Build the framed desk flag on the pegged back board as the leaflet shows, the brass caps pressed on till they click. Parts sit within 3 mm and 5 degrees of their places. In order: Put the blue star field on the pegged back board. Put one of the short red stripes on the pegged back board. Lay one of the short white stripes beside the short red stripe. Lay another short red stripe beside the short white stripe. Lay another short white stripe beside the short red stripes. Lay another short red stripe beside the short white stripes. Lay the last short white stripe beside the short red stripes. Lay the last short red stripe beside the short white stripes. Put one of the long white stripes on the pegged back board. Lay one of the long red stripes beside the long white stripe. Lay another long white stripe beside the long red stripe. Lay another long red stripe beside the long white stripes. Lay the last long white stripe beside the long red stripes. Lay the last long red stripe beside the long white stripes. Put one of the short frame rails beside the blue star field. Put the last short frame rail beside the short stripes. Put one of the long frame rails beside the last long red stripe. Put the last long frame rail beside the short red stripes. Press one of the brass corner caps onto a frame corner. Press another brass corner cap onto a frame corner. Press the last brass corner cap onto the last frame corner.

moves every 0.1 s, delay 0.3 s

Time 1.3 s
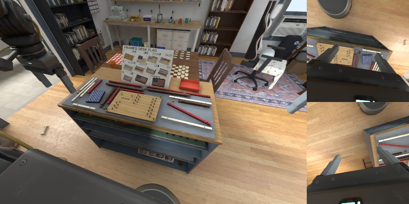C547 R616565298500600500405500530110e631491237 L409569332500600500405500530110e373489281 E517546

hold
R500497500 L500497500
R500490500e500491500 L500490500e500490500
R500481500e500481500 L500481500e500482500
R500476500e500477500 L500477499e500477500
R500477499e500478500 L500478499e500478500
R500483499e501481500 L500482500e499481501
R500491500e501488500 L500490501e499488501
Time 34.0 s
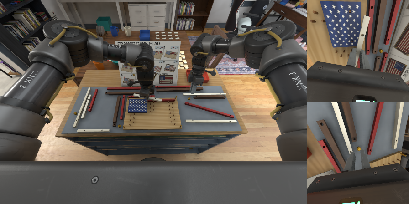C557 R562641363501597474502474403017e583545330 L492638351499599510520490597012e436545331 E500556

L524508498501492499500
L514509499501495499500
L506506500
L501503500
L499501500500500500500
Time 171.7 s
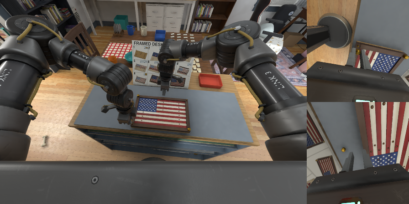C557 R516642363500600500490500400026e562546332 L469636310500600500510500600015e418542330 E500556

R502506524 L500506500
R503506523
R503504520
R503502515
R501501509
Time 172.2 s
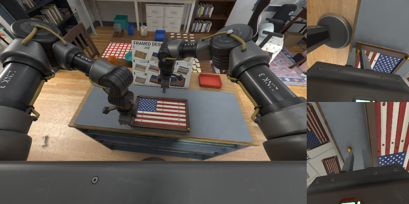C557 R517644371500600500490500400026e557548331 L469639310500600500510500600015e418544330 E500556

R500500504
R500500501
hold
hold
hold
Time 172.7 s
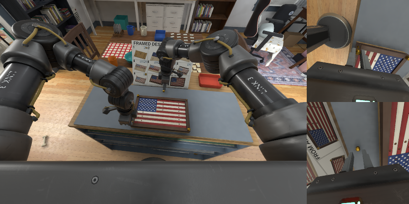C557 R518645377500600500490500400026e551551331 L469639310500600500510500600015e418544330 E500556

R499505500 L500505500
R499511500500501500500 L500510501
R499515500 L500512501
R500514500 L500511500
R500514499 L500509499
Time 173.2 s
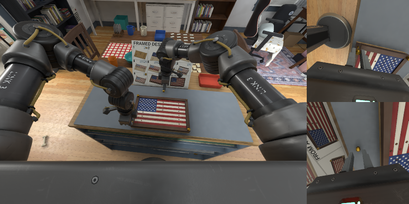C557 R518647378500600500490500400026e551552331 L469641310500600500510500600015e418545330 E500556

R500513500 L500507499
R500510500 L500507500
R500507500 L500508500
L501507500
L501506500
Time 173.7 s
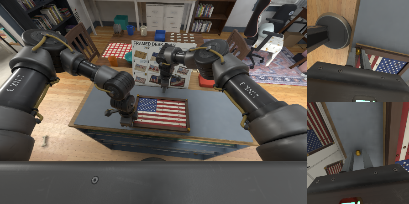C557 R517654377500600500490500401026e548558330 L468645311500600500510500600015e418550330 E500556

L501506500
hold
L501502500
L501498500
L501497500
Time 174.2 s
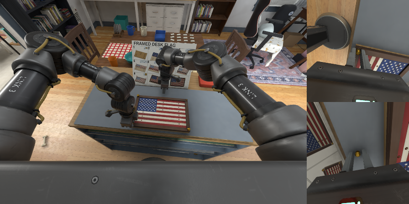C556 R518655378500600500490500401026e548559330 L468647311500600500510500600015e418552331 E500556

hold
hold
hold
hold
L501499500
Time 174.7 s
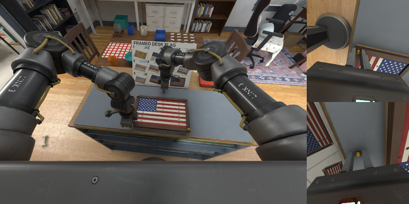C557 R518655377500600500490500401026e548559330 L469647310500600500510500600015e418551330 E500556

R500501499500500500474 L501501500500500500511
hold
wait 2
R501498500 L500499500
R501492500 L499492500
R502484499 L497485500500500500540
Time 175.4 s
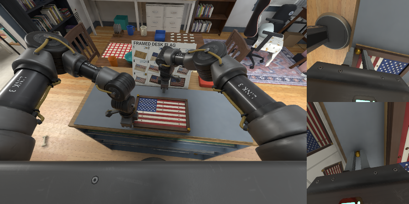C557 R517655377500600500490500401015e548559330 L469647311500600500510500600026e418552330 E500556

R509476494 L487484504500500500540
R518471487 L473486509500500500540
R528474480e550469504 L460488513500500500540e455486487
R536480473 L452490516500500500540e448484482
R542487469 L449490517500500500527e445487477
